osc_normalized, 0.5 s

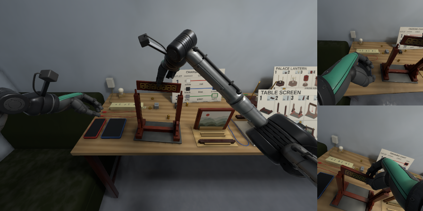R 599 -2 1125, 17 30 -94, 98 -14 14, 3, tips 15 38 124, 23 56 125, 6 56 124, -10 43 55, -22 42 51. L 490 244 1051, 16 -61 -77, -97 -25 0, 20, tips 15 -29 124, 24 -65 126, 6 -64 125, -10 -40 66, -22 -39 59. Base. Head 0 30. Camera 136 0 1336, 81 0 -59, 0 -100 0

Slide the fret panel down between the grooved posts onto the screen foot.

[0.001, 0.006, -0.098, 0.029, -0.001, 0.002, 1.00, 0.000, 0.000, 0.000, 0.000, 0.000, 0.000, 0.000, 0.000, 0.000, 0.000, 0.000, 0.000, 0.000, 0.000, 0.000, 0.000, 0.000, 0.000, 0.000, 0.000, 0.000, 0.58, 0.000, 0.000, 0.000, 0.000, 0.000, 0.000, 0.000, 0.000, 0.000, 0.000, 0.000, 0.000, 0.000, 0.000, 0.000, 0.000, 0.000, 0.000, 0.000, 0.000]
